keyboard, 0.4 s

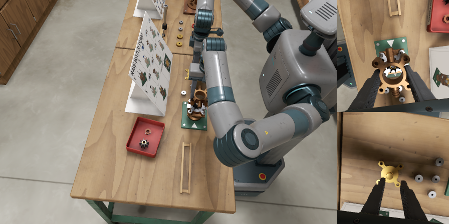R 183 851 866, 0 100 0, -8 0 -100, 35. L 180 785 611, 0 100 0, -100 0 8, 56. Base. Camera 944, 5 83 55, 100 -6 0

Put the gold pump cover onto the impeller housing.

R> f23 w3 L> f1 s1 x10
